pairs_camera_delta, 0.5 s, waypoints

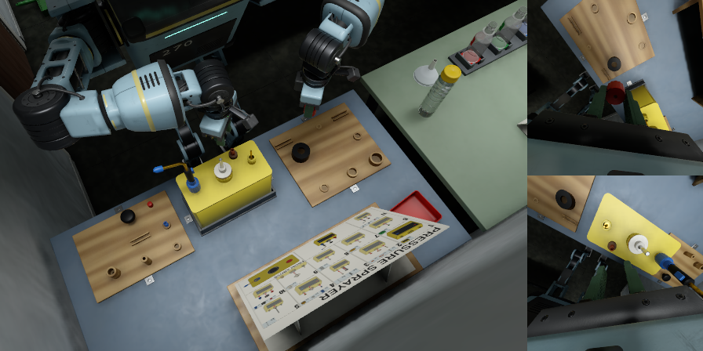R -99 -101 964, 1 39 92, -30 88 -37, 32. L 119 -177 1005, 0 40 92, -23 89 -39, 31. Base. Camera 1141, 0 -40 -92

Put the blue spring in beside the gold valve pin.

R: position x=-126 y=+31 z=+8 rotation rx=+0.2 ry=+4.1 rz=+9.9 | L: position x=-1 y=+0 z=+0 rotation rx=+0.0 ry=+0.1 rz=+0.0 grip=-8
